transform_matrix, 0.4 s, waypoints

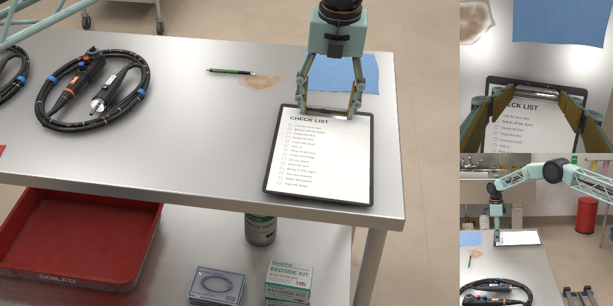R 811 -733 35, -1 2 -100, 0 -100 -2, 99. Base. Camera -272 -725 821, 74 16 -66, 19 -98 -3
matrix: 1.000 -0.004 -0.007 0.811 -0.004 -1.000 0.018 -0.733 -0.007 -0.018 -1.000 0.035; gripper: 0.099
base: 0.000 0.000 0.000

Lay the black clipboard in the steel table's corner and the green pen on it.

matrix: 1.000 -0.005 -0.008 0.813 -0.005 -1.000 0.003 -0.735 -0.008 -0.003 -1.000 0.027; gripper: 0.128
base: 0.000 0.001 0.000
